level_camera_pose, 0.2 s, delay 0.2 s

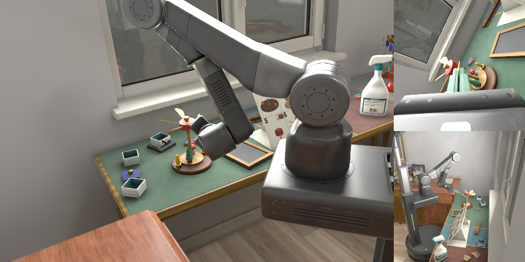R -21 464 982, -14 27 95, 64 76 -12, 2. Base. Camera 645, -4 43 90, 100 9 0
R495616496486527595564576488002 B500500500

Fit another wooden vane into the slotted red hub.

R491617488471515594565576508000
